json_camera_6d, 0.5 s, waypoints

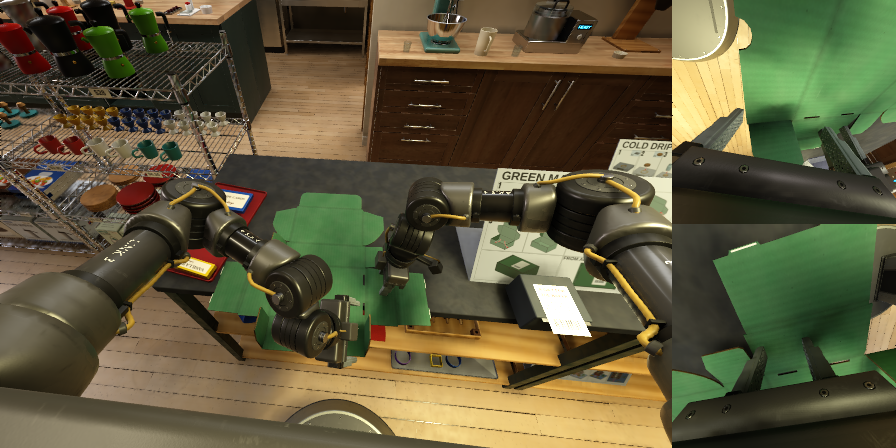R 126 151 707, -14 63 77, -9 76 -64, 50. L 38 241 606, 45 35 82, 9 -93 34, 108. Base. Camera 655, 0 -64 -77
{"right": {"position": [0.126, 0.151, 0.707], "rotation": [0.986, 0.161, 0.045, -0.095, 0.761, -0.641], "gripper": 0.050}, "left": {"position": [0.038, 0.241, 0.606], "rotation": [-0.890, 0.080, 0.449, 0.090, -0.935, 0.344], "gripper": 0.108}, "base": [0.000, 0.000, 0.000]}

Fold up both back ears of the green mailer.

{"right": {"position": [0.126, 0.156, 0.713], "rotation": [0.986, 0.159, 0.047, -0.092, 0.763, -0.640], "gripper": 0.050}, "left": {"position": [0.038, 0.241, 0.606], "rotation": [-0.890, 0.079, 0.449, 0.090, -0.935, 0.343], "gripper": 0.108}, "base": [0.000, 0.000, 0.000]}
